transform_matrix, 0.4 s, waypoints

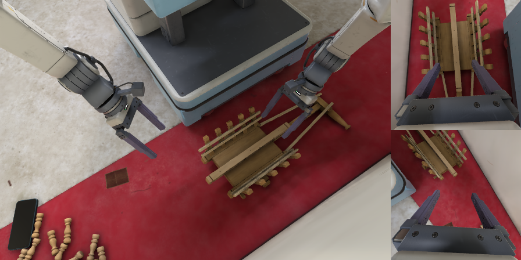R 446 -392 289, 45 27 -85, 75 -63 20, 80. L 544 -57 165, 4 -55 -83, -100 -6 0, 80. Camera 758 -392 875, -42 15 -89, 52 85 -10
right matrix: 0.480 0.751 0.454 0.446 0.731 -0.629 0.266 -0.392 0.485 0.204 -0.850 0.289; gripper: 0.080
left matrix: 0.051 -0.998 0.037 0.544 -0.830 -0.063 -0.554 -0.057 0.555 -0.003 -0.832 0.165; gripper: 0.080

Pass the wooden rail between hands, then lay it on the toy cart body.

right matrix: 0.480 0.751 0.454 0.446 0.731 -0.629 0.266 -0.392 0.485 0.204 -0.851 0.289
left matrix: 0.051 -0.998 0.033 0.543 -0.829 -0.061 -0.555 -0.048 0.556 0.002 -0.831 0.194
